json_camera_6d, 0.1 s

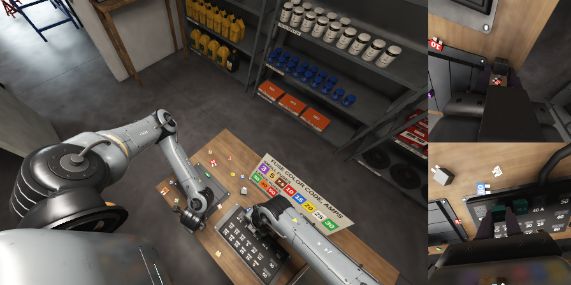R 161 340 736, 0 48 88, 70 63 -35, 27. L -76 365 796, 0 49 87, -61 69 -39, 39. Base. Camera 893, 0 -48 -88
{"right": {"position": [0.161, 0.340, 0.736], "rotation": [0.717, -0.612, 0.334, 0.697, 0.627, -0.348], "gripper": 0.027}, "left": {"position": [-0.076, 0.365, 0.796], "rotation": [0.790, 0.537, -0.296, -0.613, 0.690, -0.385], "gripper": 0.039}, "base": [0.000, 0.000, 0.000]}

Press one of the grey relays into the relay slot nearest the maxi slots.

{"right": {"position": [0.161, 0.341, 0.738], "rotation": [0.717, -0.612, 0.334, 0.697, 0.627, -0.348], "gripper": 0.000}, "left": {"position": [-0.076, 0.365, 0.796], "rotation": [0.790, 0.537, -0.296, -0.613, 0.690, -0.385], "gripper": 0.039}, "base": [0.000, 0.000, 0.000]}
